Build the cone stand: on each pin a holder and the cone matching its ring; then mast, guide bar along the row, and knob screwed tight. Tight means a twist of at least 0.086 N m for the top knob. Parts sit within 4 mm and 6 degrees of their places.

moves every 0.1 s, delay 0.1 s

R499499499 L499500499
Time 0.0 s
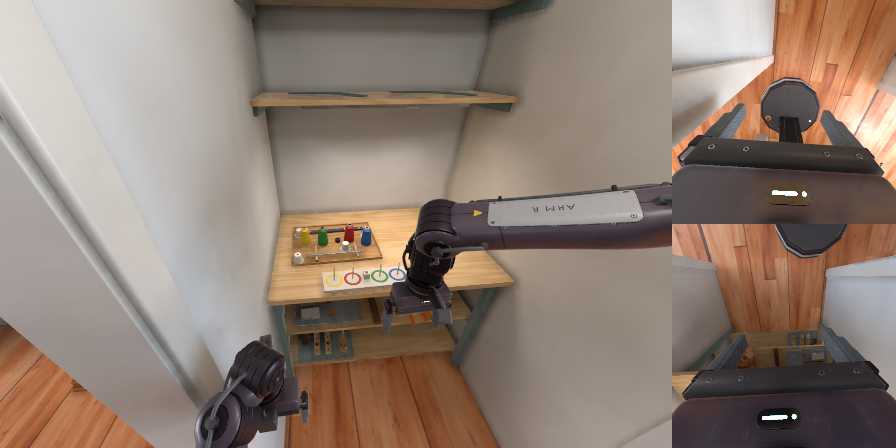C533 R544624337500600500401500487110e596522293 L469655302500600500599500513110e453629218 E492533

B500498502
L499499499 B501494507
B503489514
B505484521
B506478528
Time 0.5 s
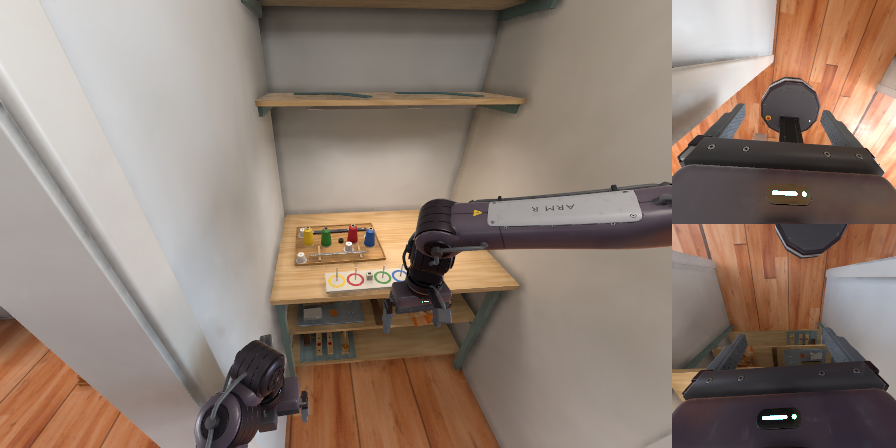C533 R544623337500600500401500487110e597522293 L469655303500600500599500513110e453629219 E492533

B507472534
B509467540
B511463546
B512460551
B513455557
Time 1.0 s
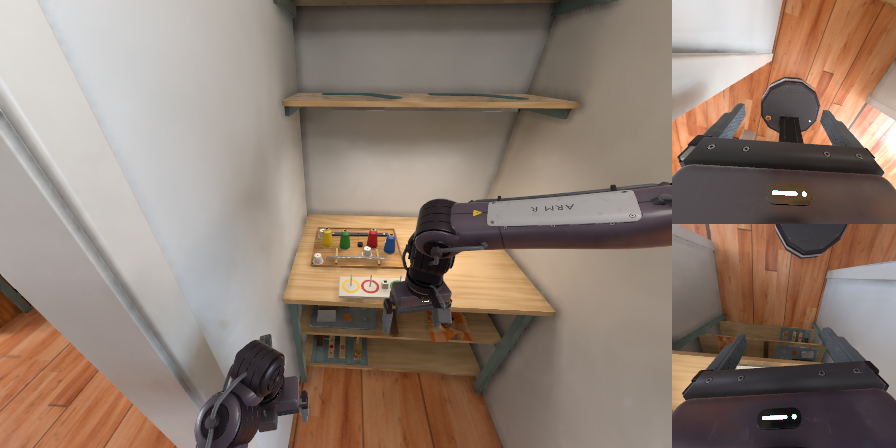C533 R544623337500600500401500487110e595522291 L469655303500600500599500513110e451629219 E492533

B514452562
B516449565
B517446568
B518443572
B518441575
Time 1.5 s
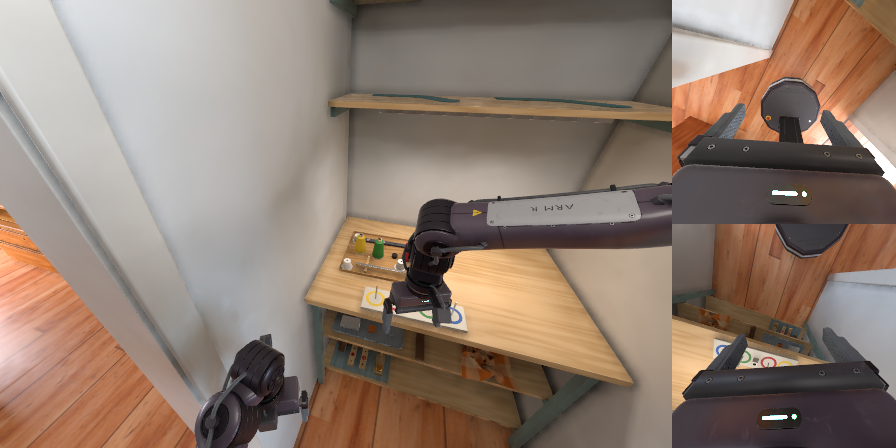C533 R544623337500600500401500487110e595522290 L469655303500600500599500513110e450629220 E492533

B518440576
B519439577
B520439577
L499500499 B520439578
B519440577
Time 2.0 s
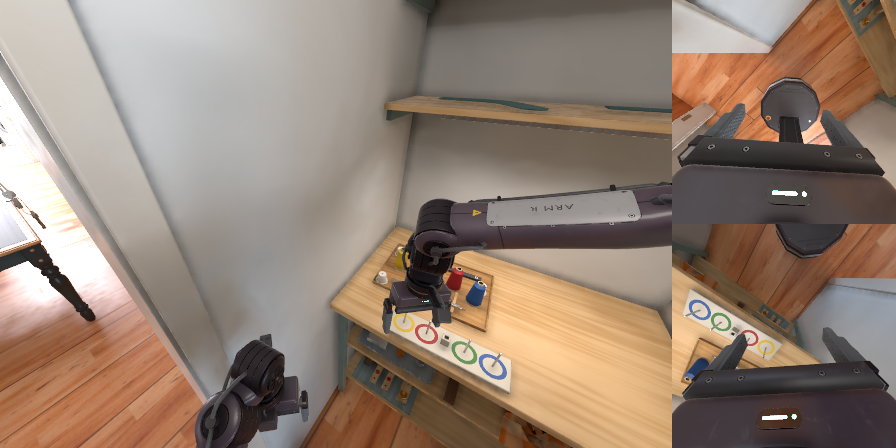C533 R544624337500600500401500487110e594522290 L469655303500600500599500513110e449629220 E492533

B518441576
B518442574
B518443571
B517446568
B515450564
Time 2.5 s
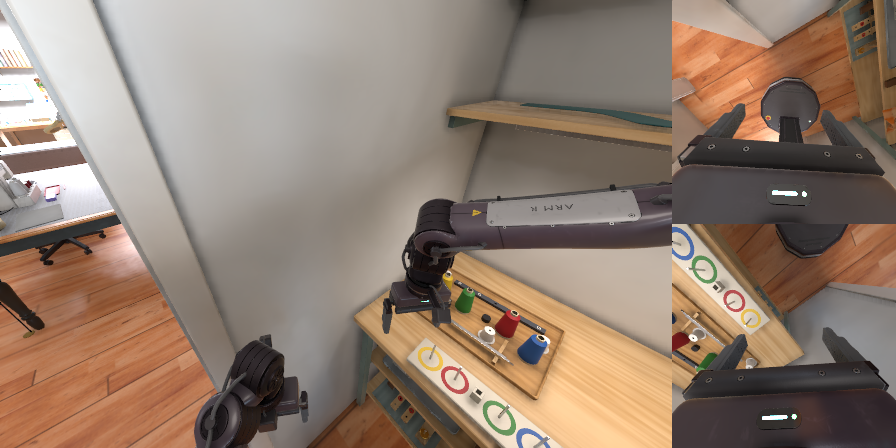C533 R544623337500600500401500487110e595522290 L469655302500600500599500513110e450629219 E492533

B514453560
B513456556
B511460551
B510464545
B509469539
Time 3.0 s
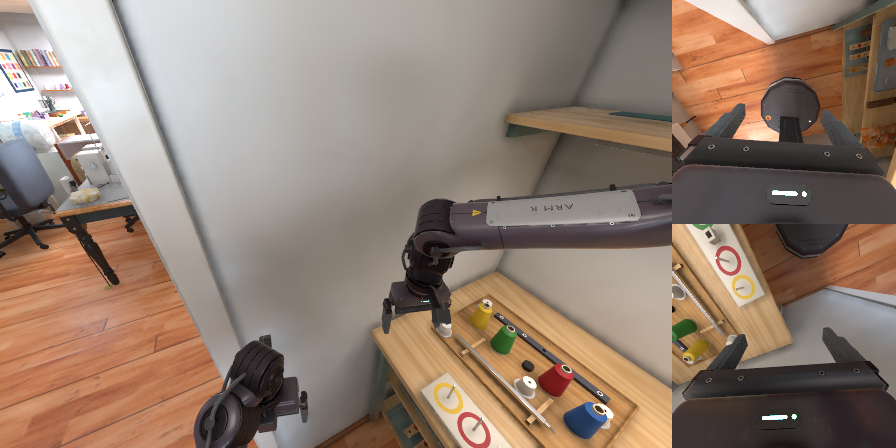C533 R544624337500600500401500487110e595522291 L468655302500600499599500513110e451629218 E492533

R499499498 B507474533
B505479527
B504484520
B503489513
B501495506
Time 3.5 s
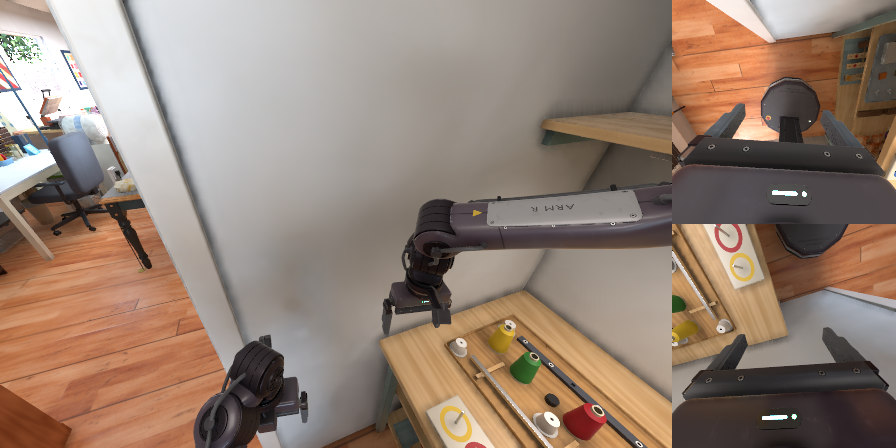C533 R544624337500600500401500487110e595522293 L468655302500600500599500513110e452629218 E492533

hold
hold
hold
hold
hold
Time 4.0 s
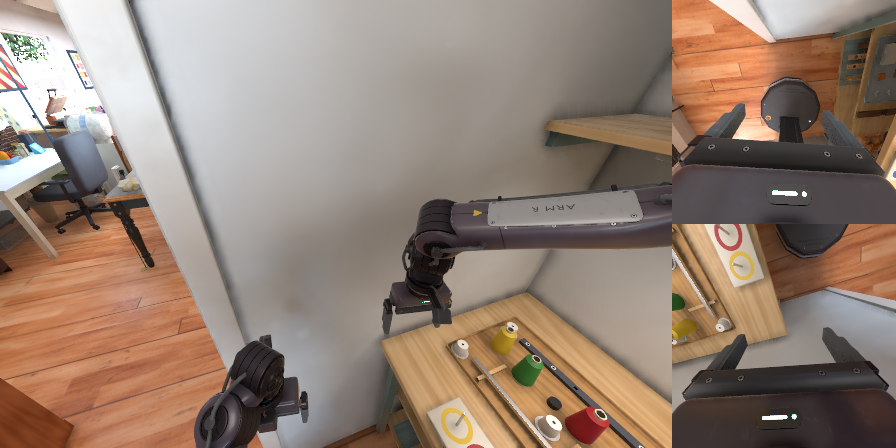C533 R544623337500600500401500487110e596522294 L469655302500600500599500513110e453629219 E492533

E496501
E476508
E445519
E414530
E395537
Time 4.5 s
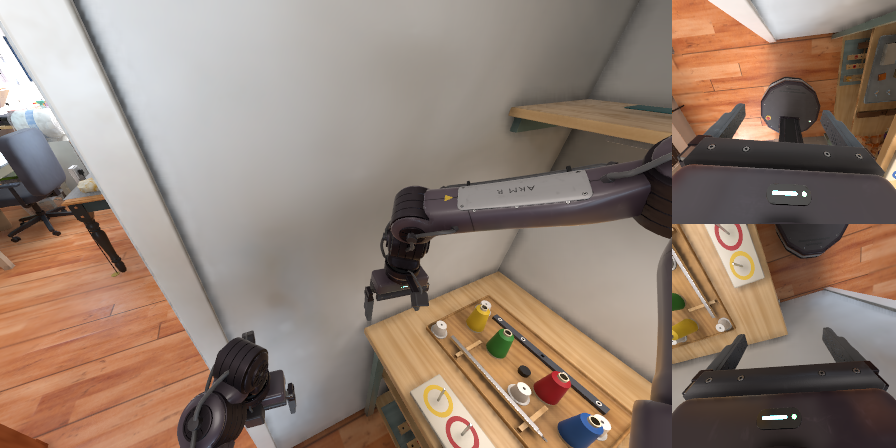C535 R529623342500600500404500474110e586521306 L459654298500600499596500527110e455628213 E484535

E395537
E414530
E447519
hold
hold
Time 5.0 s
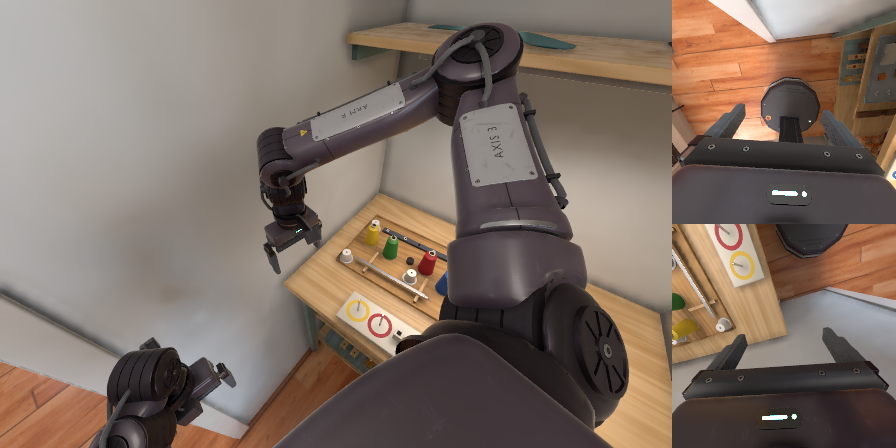C545 R475619345500600500425500433110e543518339 L433651274500600499574500567110e466624196 E458545

hold
hold
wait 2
R510503502501494499500
R522508506502487498500
R533513510503481498500
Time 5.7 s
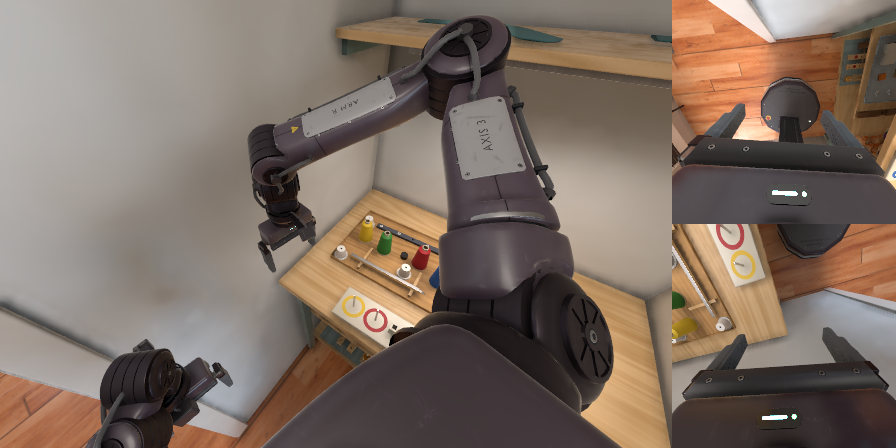C545 R475620346501600501429501429110e542518340 L432651273500600500573500568110e467624196 E457545

R542516513504477497460
R546518514504475496460
R546518515504474495460
R546518515504473494460
R546518514503473493464
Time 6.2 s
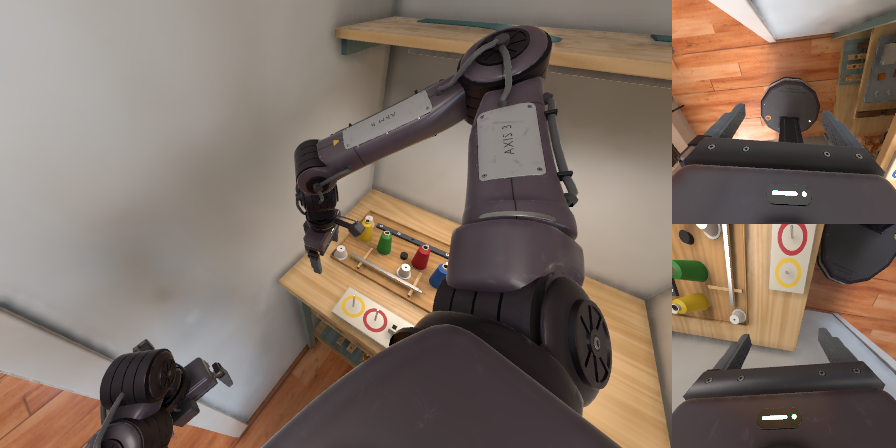C545 R497629353505600508466510407091e555520338 L432651273500600499573500568110e467624196 E457545

R546518514503474493500
R546518515503474493500
R546518515502474493500
R547518515502473492500
R546518515502473491500
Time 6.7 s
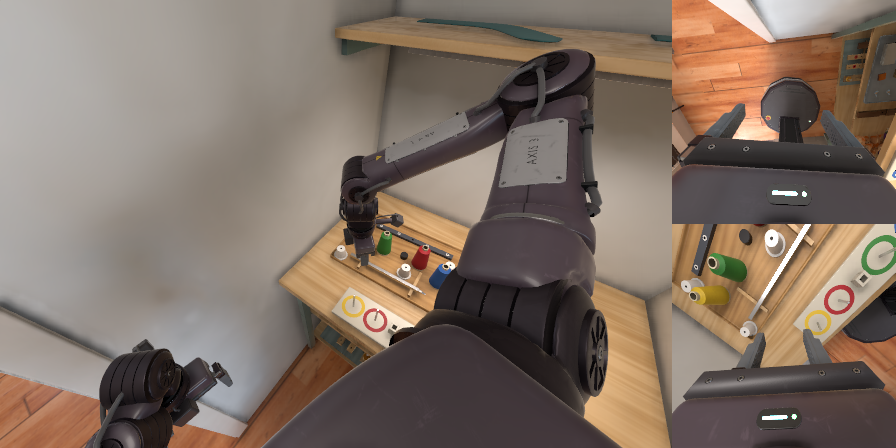C545 R523640362512598517517515403055e571525335 L432651273500600500573500568110e467624196 E457545

R546517515501474491500
R547517515501475490500
R546517514501475490500
R544517513500475490500
R541515513500477491500
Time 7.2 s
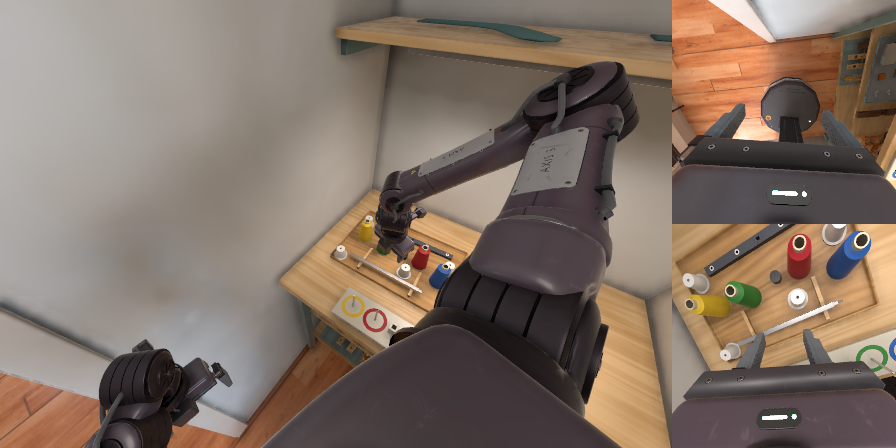C545 R548650371518595526563509423055e579527331 L431651273500600500573500568110e467624196 E457545

R531511509500483493500
R520507505500489495500e495500503
R510503502500495497500
hold
hold
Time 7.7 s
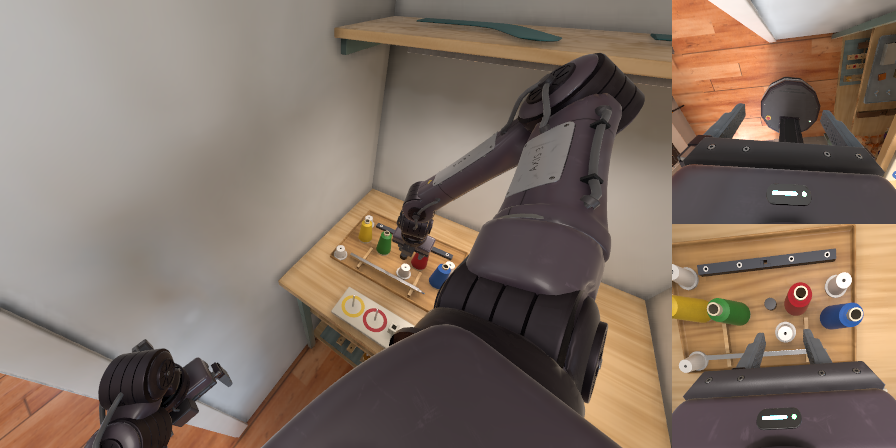C545 R563656376521593531582500443055e577525331 L431651273500600499573500568110e466624196 E457545

hold
hold
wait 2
R500498497
R500498496
hold
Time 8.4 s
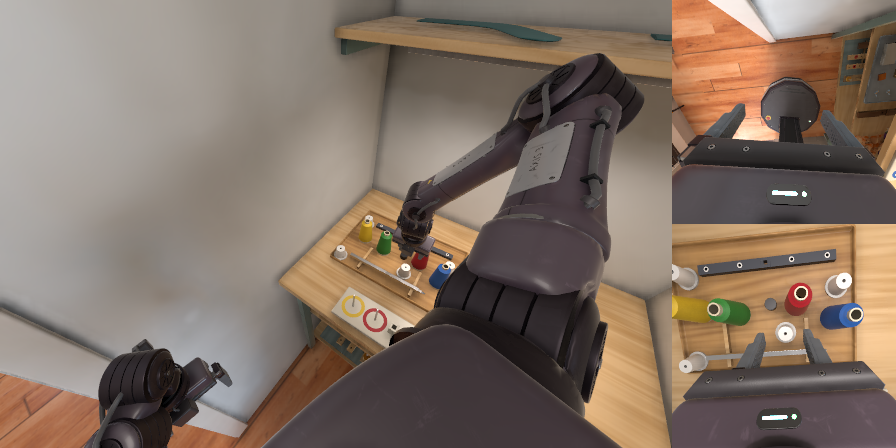C545 R563656376521593530582500443055e577525331 L431651273500600499573500568110e467624196 E457545

hold
hold
R500501499500494500500
R500505499500488500500
R500509499500483501500
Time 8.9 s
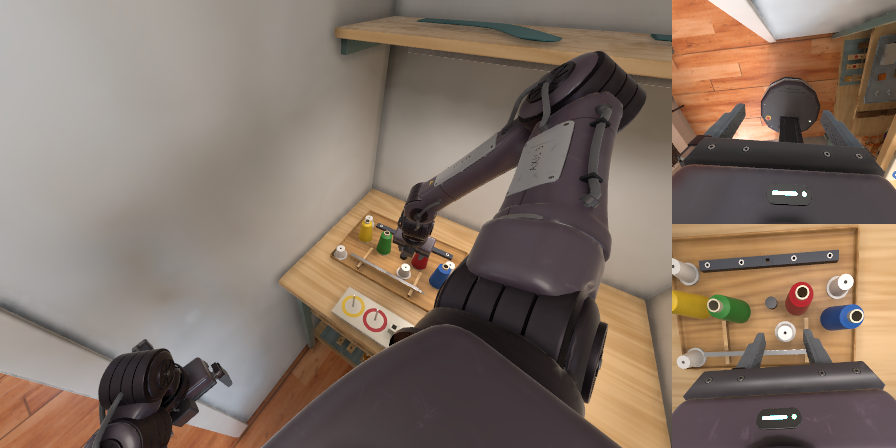C545 R563657376519593532586500449055e577525331 L431651273500600499573500568110e467624196 E457545

R500511499500478501500
R500512499500476500500
R499513499501477500500
R499518499501483500500
R500524499501490500500
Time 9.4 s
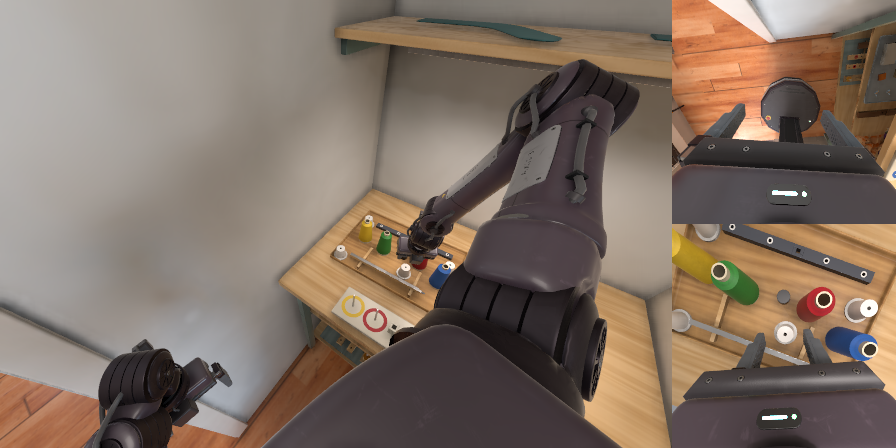C545 R563664376505593536599500486055e577527332 L431651273500600500573500568110e467624196 E457545

R500528499501495500500e514533500
R500528498e517536496
R500522498e518532492
R500515498500500501472e515524491
R500507498e509514494
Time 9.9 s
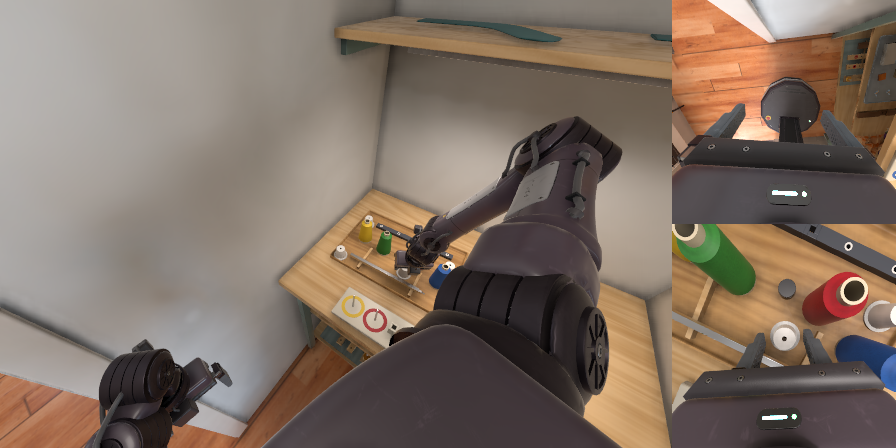C545 R562679376503593537600500493055e584543330 L431651273500600499573500568110e466624196 E457545

R500501499501500500500e504506497
Re502504499
hold
hold
hold
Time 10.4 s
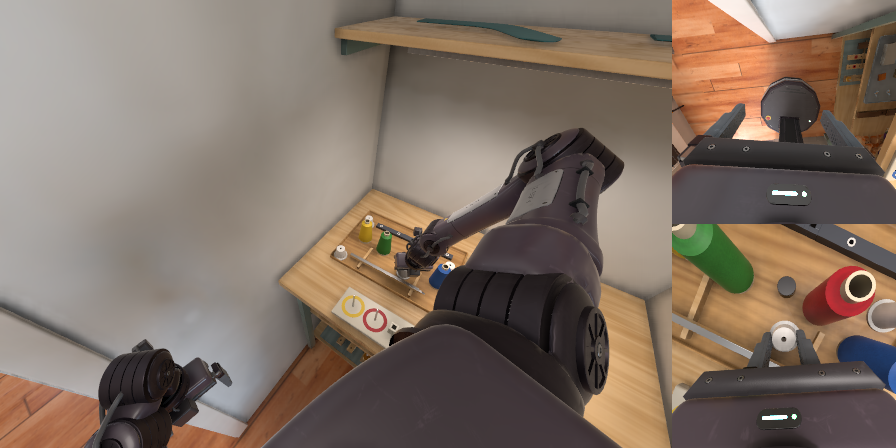C545 R563680376503593538600500493034e587547329 L431651273500600500573500568110e467624196 E457545

hold
hold
R499499499500500500490
hold
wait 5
R500488497
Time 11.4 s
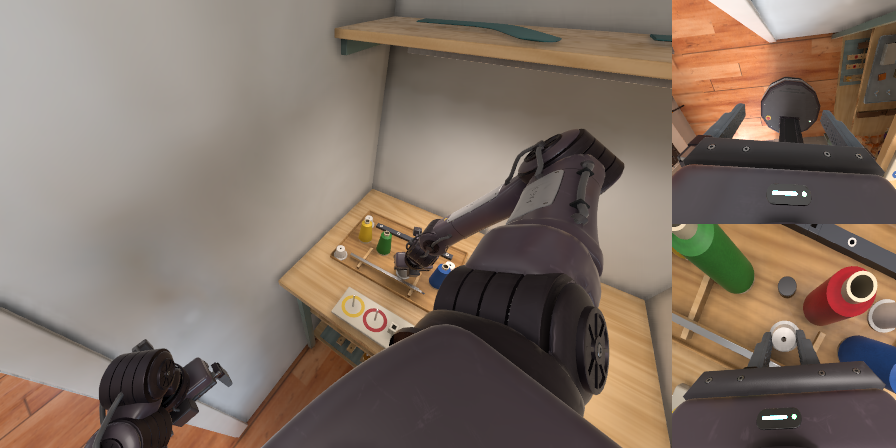C545 R562680376503593538600500493034e587547329 L431651273500600499573500568110e466624196 E457545

R500477494500498500500
R501469485499494500500
R504468472498490499500
R506474461498485499500
R507483453498481500500
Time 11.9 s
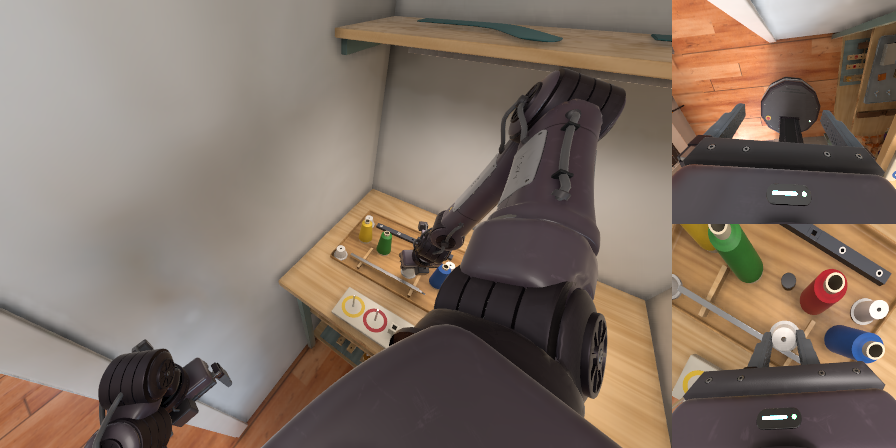C545 R564667368499593536600499505034e576529333 L431651273500600499573500568110e467624196 E457545

R508489450498480500500e486487502
R507491450498480500500
R506491450499479500500
R506490449499479501500
R506490449500479501500
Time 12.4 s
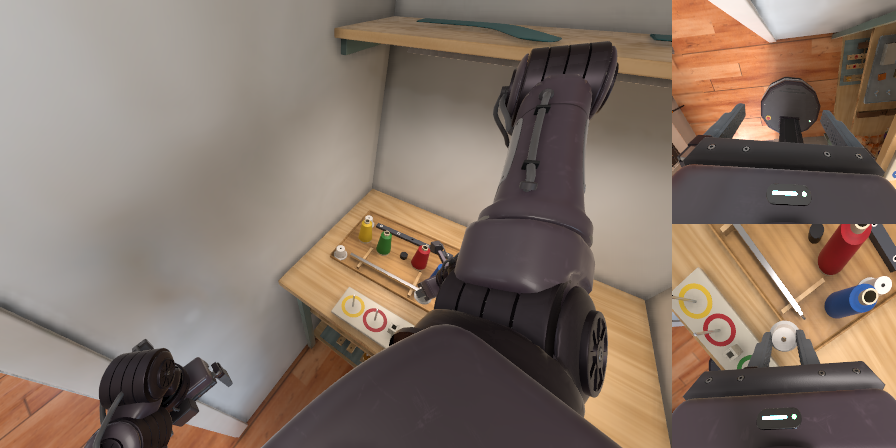C545 R567661341487595530591499542034e569521334 L431651273500600499573500568110e466624196 E457545

R506490449501479502500
R506490450501480502500
R506491450502480502500
R505492453503480502500
R504494458502482502500
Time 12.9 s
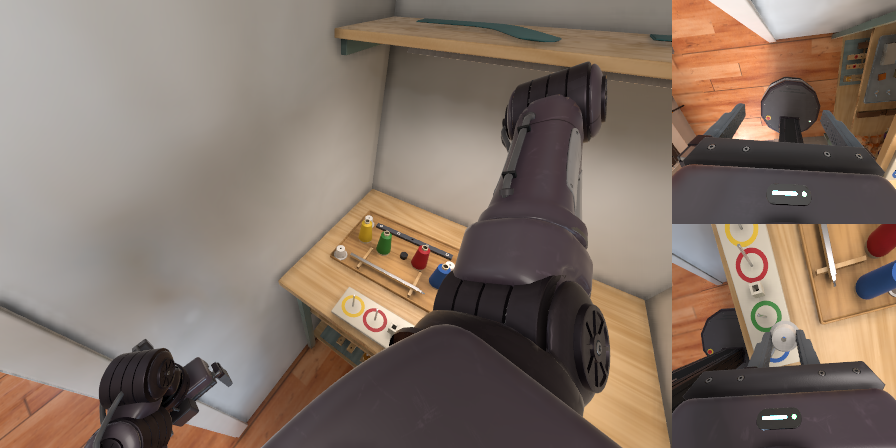C545 R571655311472593523565500576034e575530334 L431651273500600500573500568110e466624196 E457545

R503502471501488501500
R502509485501494500500
R501508494
R500503499500500500500
hold
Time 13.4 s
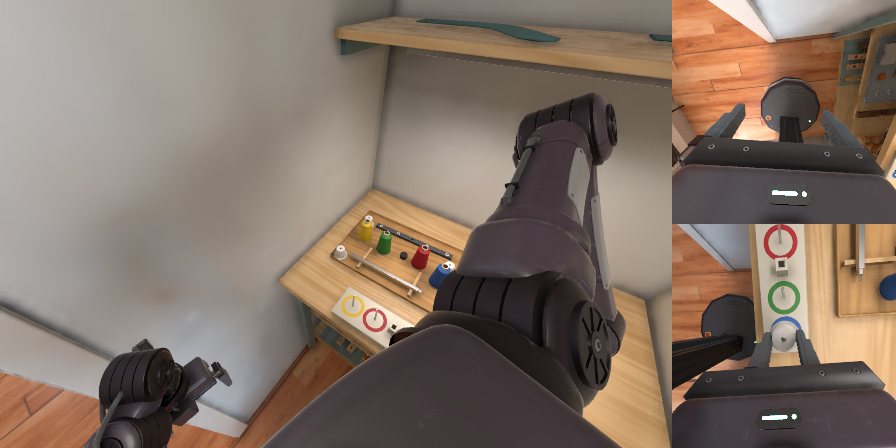C545 R572658303469593521556500583034e580536332 L431651274500600500573500568110e466624196 E457545

hold
hold
R500499498
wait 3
R500502499
R500504499
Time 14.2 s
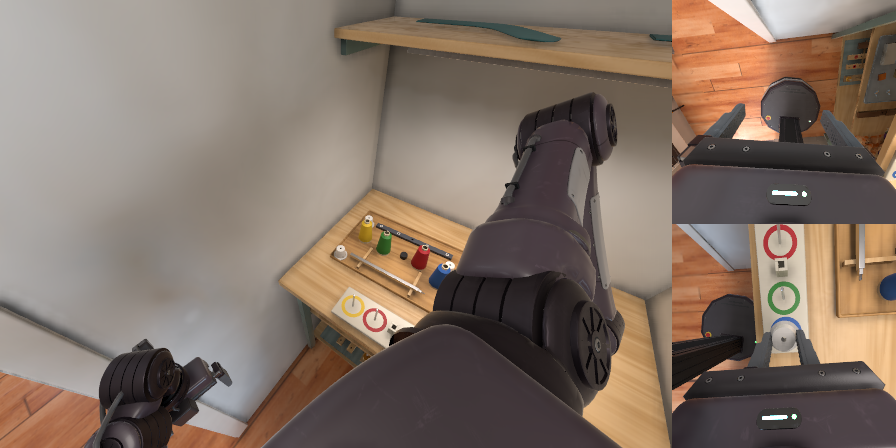C545 R572658303469593521556500583034e580536332 L431651273500600499573500568110e466624196 E457545

R500505499
R501505499
R501505499
R500505499
R500504498
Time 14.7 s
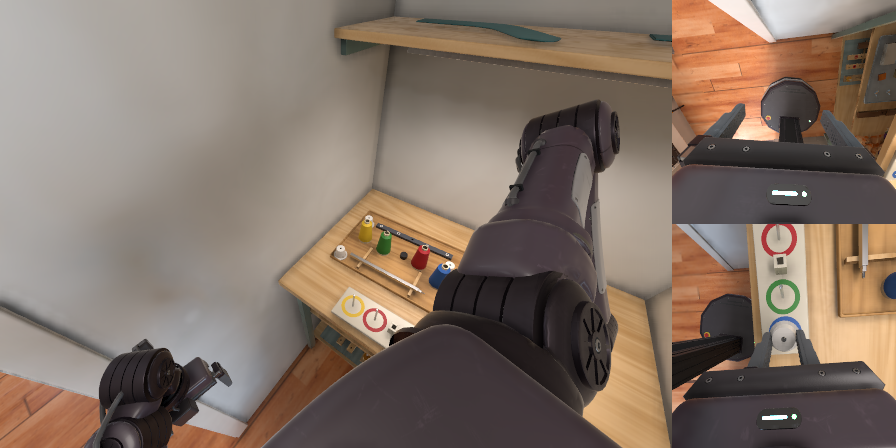C545 R572661304469593521556500583034e582538331 L431651273500600499573500568110e466624196 E457545

hold
R500500499
hold
hold
R500511499
R500523499
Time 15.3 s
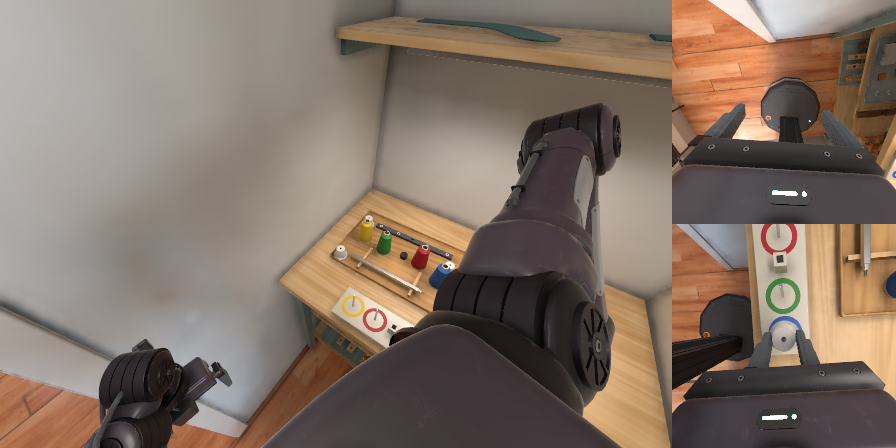C545 R572663304469593521556500583034e583538331 L431651273500600500573500568110e466624196 E457545

R500529498
R500529498
R500521498
R500512499500500500518
R500505499
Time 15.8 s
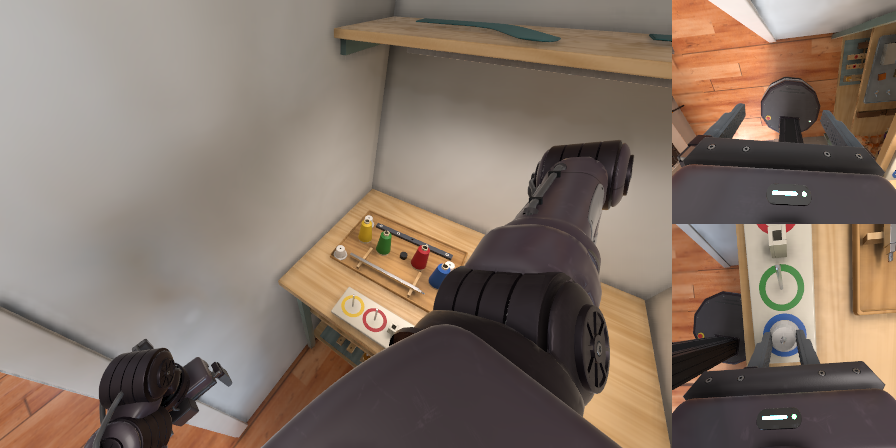C545 R572677304469593521556500583034e590548326 L431651273500600499573500568110e466624196 E457545

R500501499
hold
hold
hold
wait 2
R500491498
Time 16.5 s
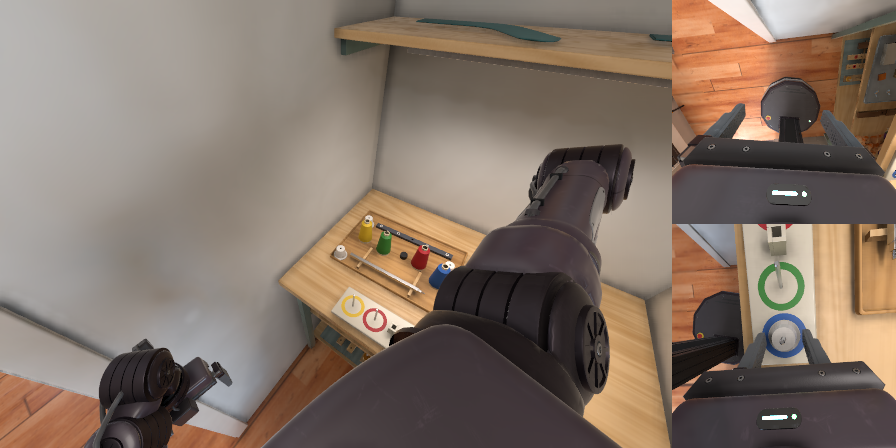C545 R572678304469593521556500583052e591549325 L431651273500600500573500568110e466624196 E457545

R500481498
R500472499
R500465499
R499464499
R500468498
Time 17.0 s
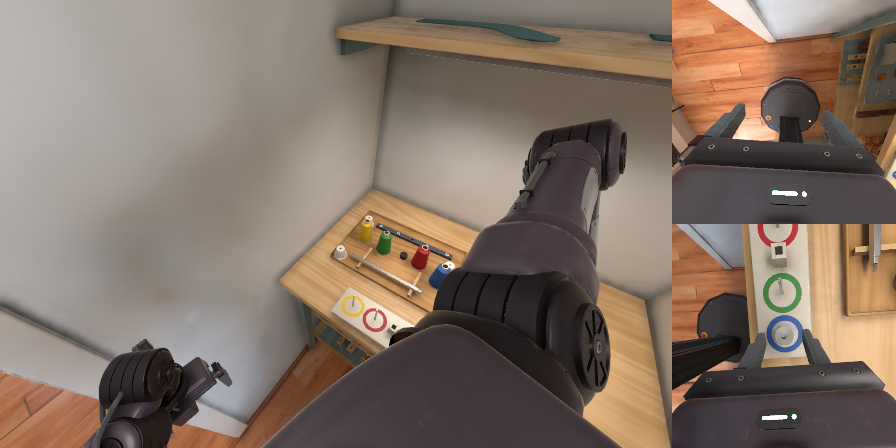C545 R572666304469593521556500583052e585541330 L431651273500600499573500568110e466624196 E457545

R500475498e484488509
R500483499
R500492500
R500497499
hold
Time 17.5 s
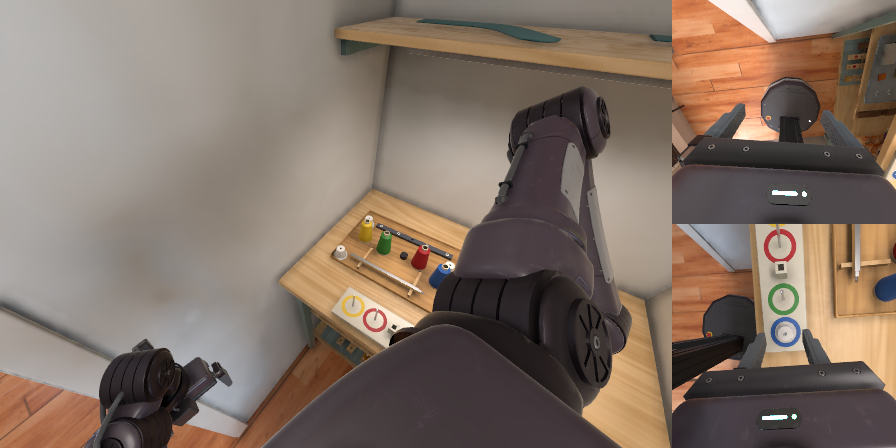C545 R572655304469593521556500583052e578534334 L431651273500600500573500568110e466624196 E457545

hold
hold
Re503496497
Re507492493
Re509490491
Re509490490
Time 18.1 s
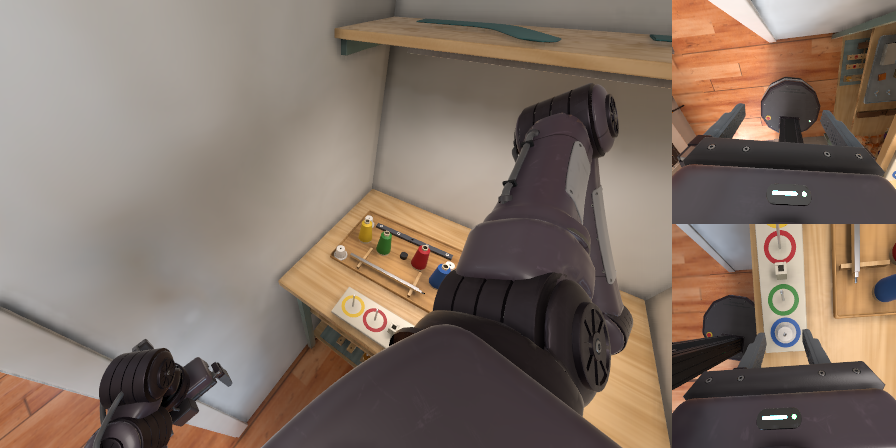C545 R572655304469593521556500583052e581532331 L431651273500600499573500568110e466624196 E457545

Re508491490
Re508491490
Re508491490
Re508491489
Re509491488
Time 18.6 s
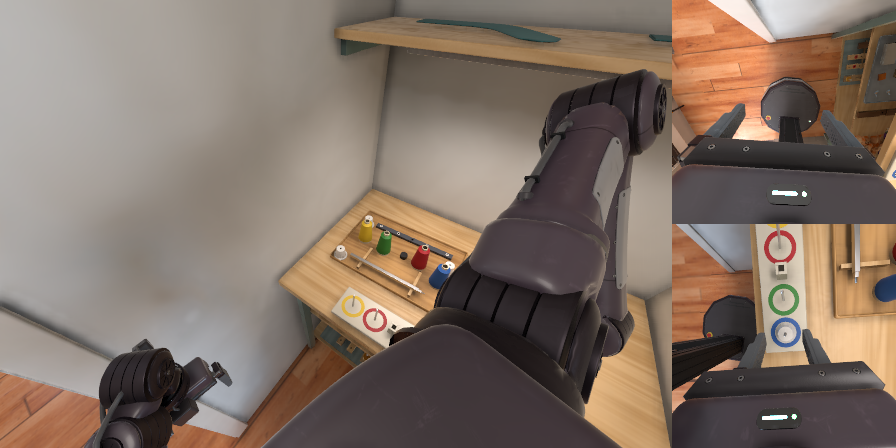C545 R572655304469593521556500583052e584528327 L431651274500600500573500568110e466624196 E457545

Re509491487
Re508492488
Re508492487
Re509491485
Re510492483
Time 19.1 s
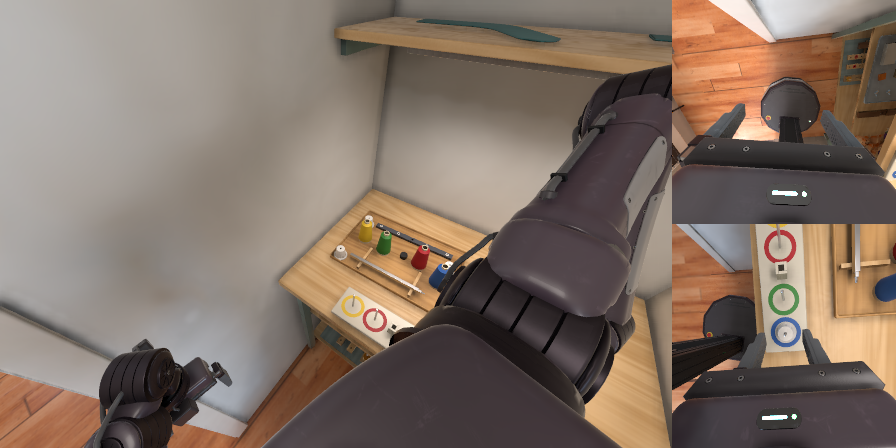C545 R572655304469593521556500583052e589523320 L431651273500600499573500568110e466624196 E457545

Re509493485
hold
hold
hold
R504500510497506500500
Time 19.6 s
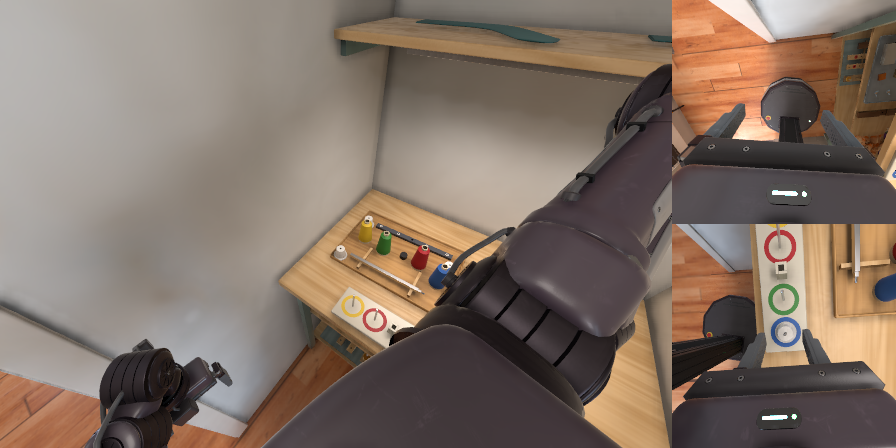C545 R572655304469593521556500583052e592520315 L431651274500600500573500568110e466624197 E457545

R510500522494513500503
R515500534491520499500
R518500543489525499500
R520500548489528499500e499490491
R520500548489529498503
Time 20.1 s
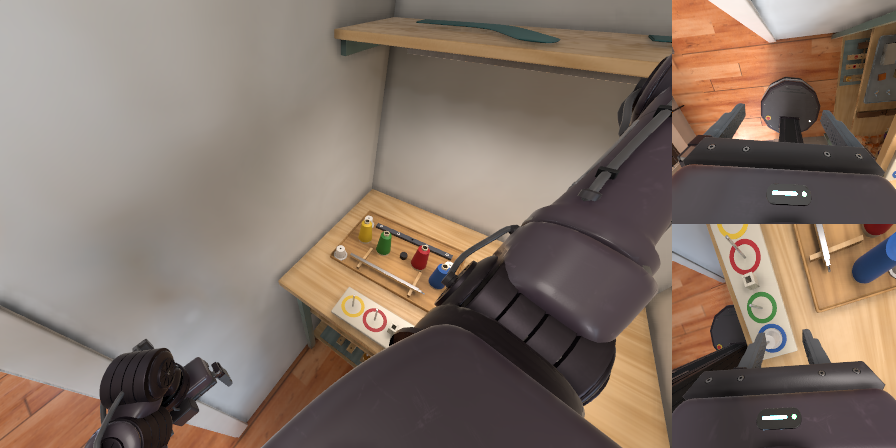C545 R578655318475595517577509563052e590514312 L431651274500600500573500568110e466624196 E457545

R520500548490529498500
R520500548491530498500
R520501548491530497500
R520500548492530496500
R520500548493530496500
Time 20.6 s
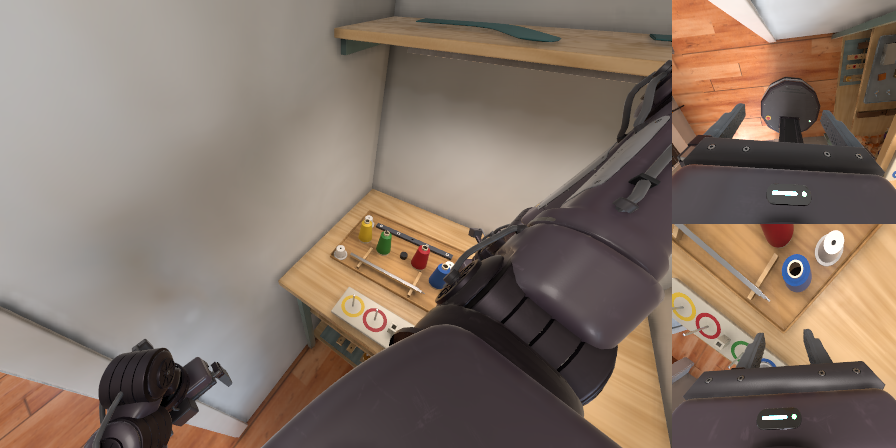C545 R589655346486599509599513510055e592516312 L431651273500600500573500568110e466624196 E457545

R520500547493530495500
R520500545494529495500
R518500542495526495500
R514499532497520496500
R509499520498514497500
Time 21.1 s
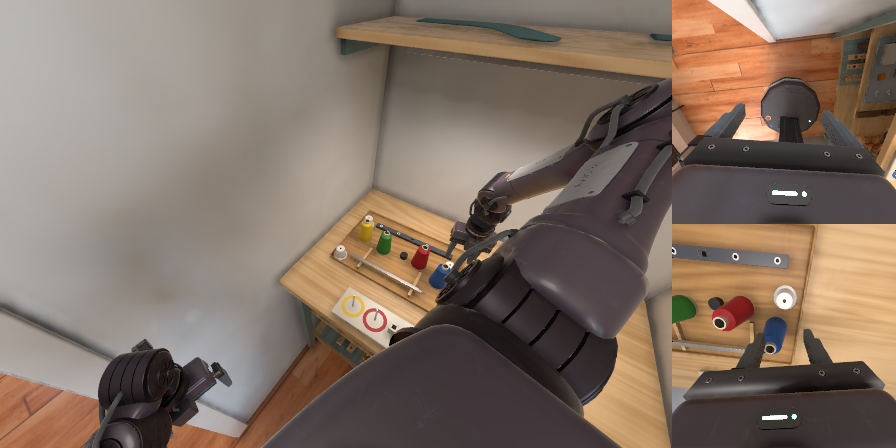C545 R600656372497600502589503455055e593529319 L431651273500600500573500568110e466624196 E457545

R505499509499507498500
hold
hold
hold
hold
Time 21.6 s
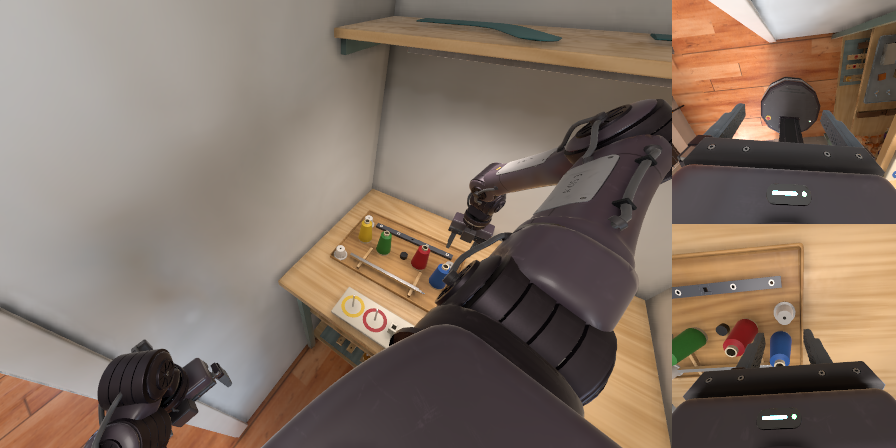C545 R603656378500600500583500444055e592534321 L431651273500600500573500568110e466624196 E457545

R501509499
R501520499501500500500
R501528498
R501531498
R500532498
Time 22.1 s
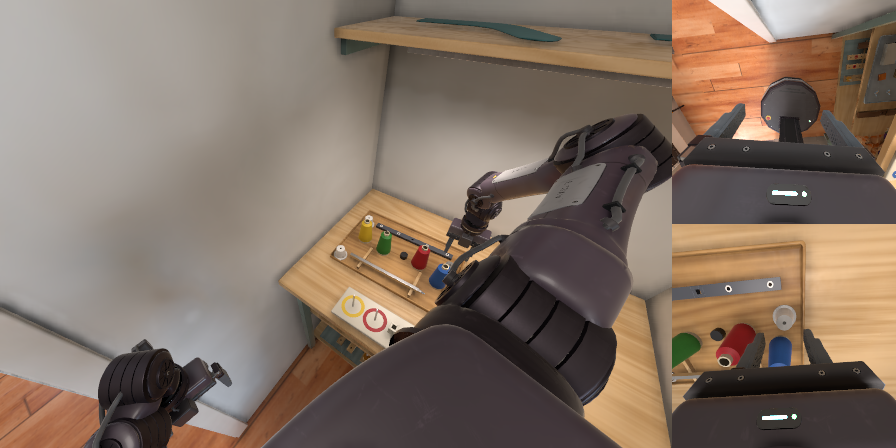C545 R603664378500600500583500444055e592541323 L431651273500600499573500568110e466624196 E457545

R500530499
R500524499
R500517498
R500508498
hold
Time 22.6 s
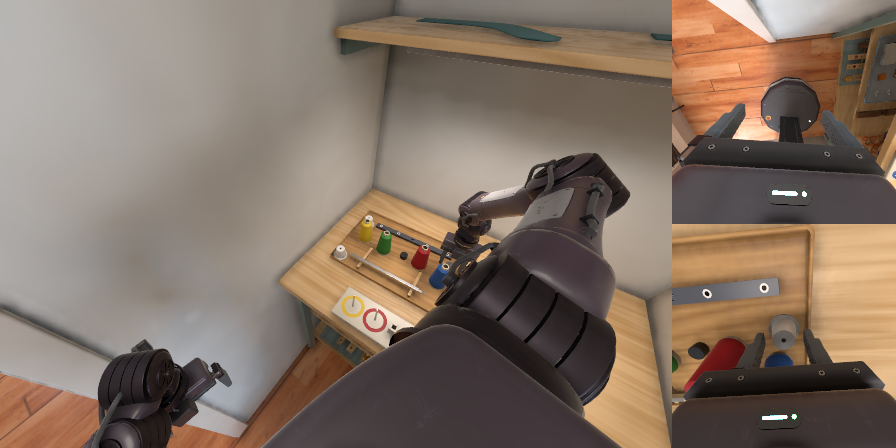C545 R603679378500600500583500444055e591554325 L431651273500600499573500568110e466624196 E457545

hold
R500498499500500500471
R500499499
hold
R499499498
hold
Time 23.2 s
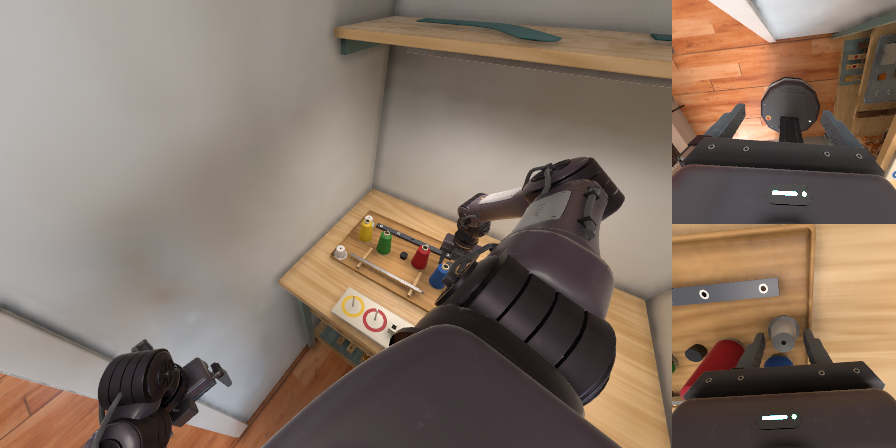C545 R603680378500600500583500444051e591555325 L431651273500600499573500568110e466624196 E457545

hold
hold
hold
R500487498
R500474498
R500461498
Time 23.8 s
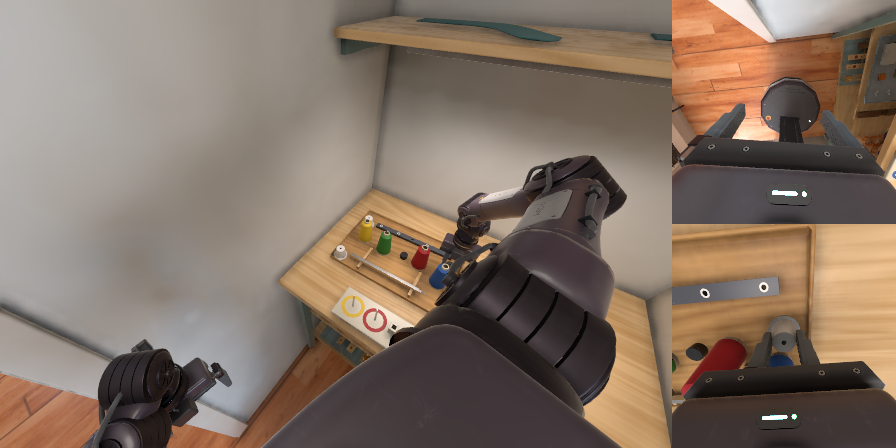C545 R603678378500600500583500444034e591553324 L431651273500600499573500568110e466624196 E457545

R500453497
R498449495500501500500
R494452490500504500500e503462486
R485465478500510500500
R476480465499515500500
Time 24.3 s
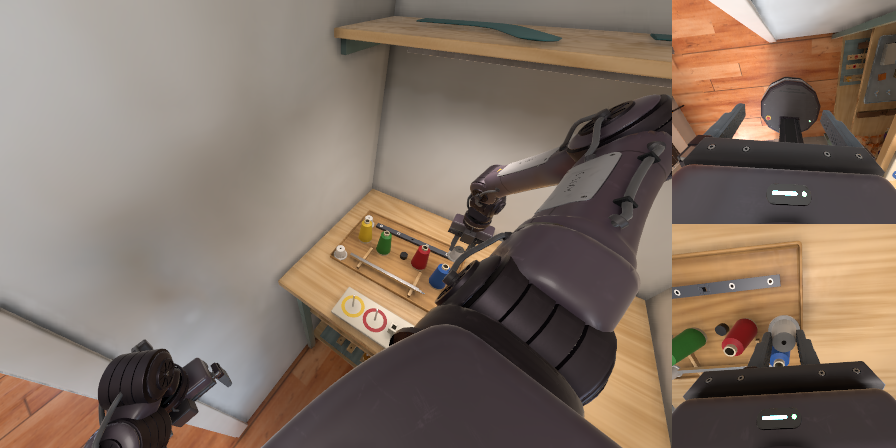C545 R602654376500600501581500442034e593531320 L431651273500600499573500568110e466624196 E457545

R471491459499518500500
R470497458500520501500
R469500457500520501500
R469500457500520500500
R469500457499520500500
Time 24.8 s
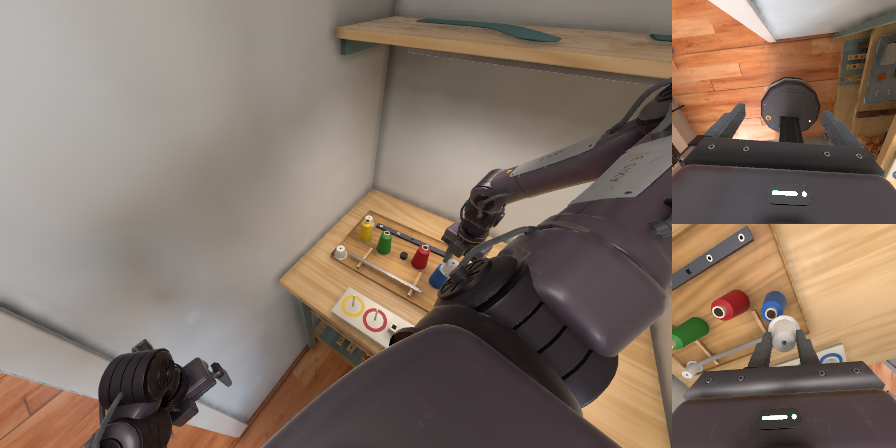C545 R585649353500600501554501416034e596518308 L431651273500600499573500568110e466624196 E457545

R469500457499520500500
R470500457500519500500
R470500457500519500500
R469500456500520501500
R470501458500520501500
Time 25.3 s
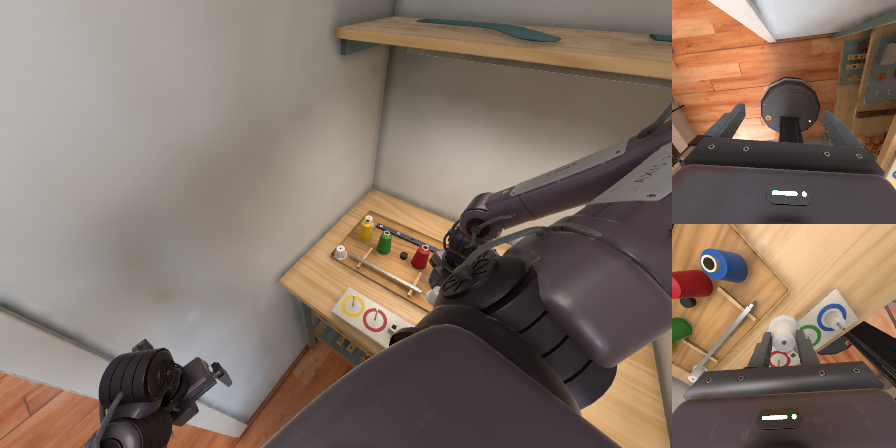C545 R569649332500600501522500403034e597516304 L431651273500600499573500568110e466624196 E457545

R473508462499518500500
R477516469499514500500
R487520481500508500500
R495518492500503500500
R500510497
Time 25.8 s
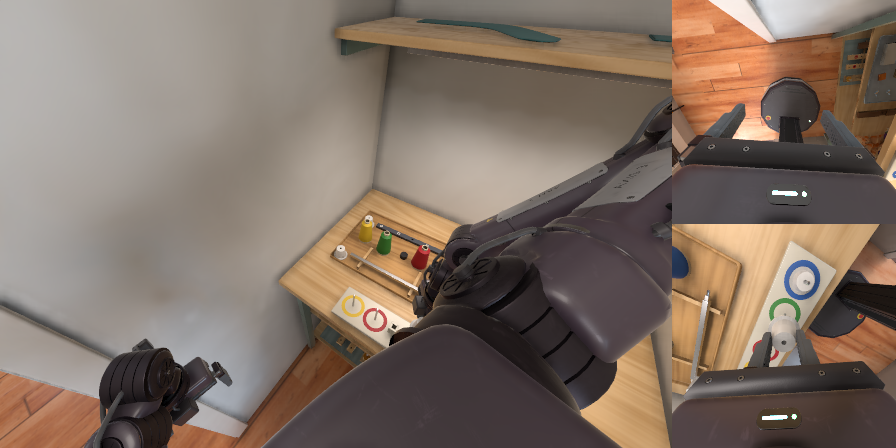C545 R556655315500600500493500400034e598523309 L431651274500600500573500568110e466624197 E457545

hold
R500499498
hold
hold
hold
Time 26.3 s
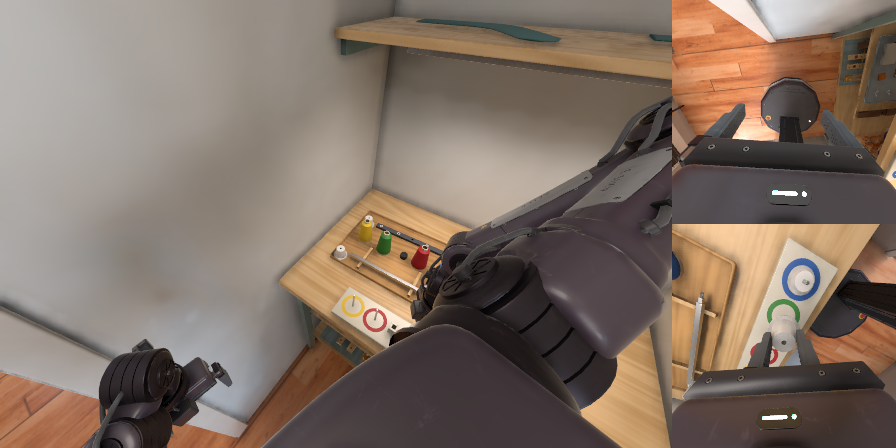C545 R556658315500600500493500400034e597525311 L431651273500600500573500568110e466624196 E457545

hold
hold
hold
R500500499
R500503499
R499505499
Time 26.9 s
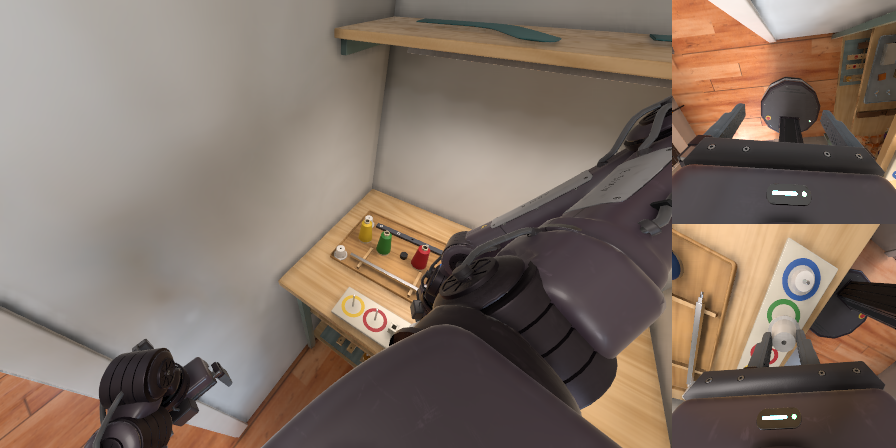C545 R556658315500600500493500400034e597525311 L431651273500600500573500568110e466624196 E457545

R499505500
R500504500
R501504499
R500504499
R500502499
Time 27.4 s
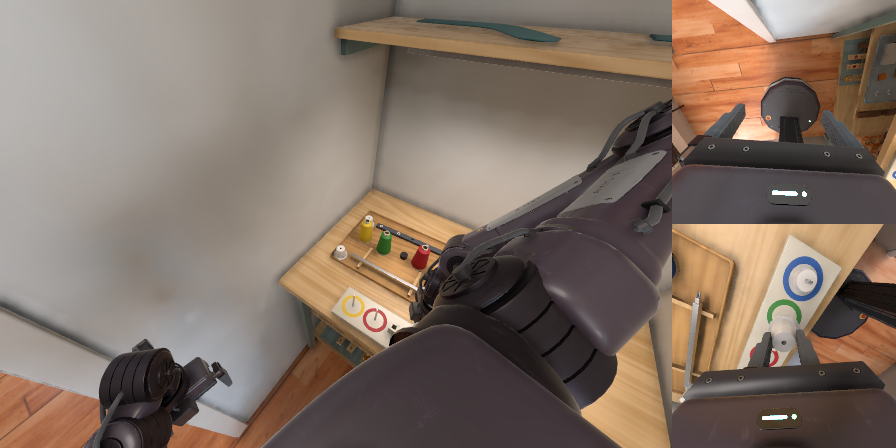C545 R556662315500600500493500400034e597529313 L431651273500600500573500568110e466624196 E457545

hold
hold
R500511499
R500523499
R500529499
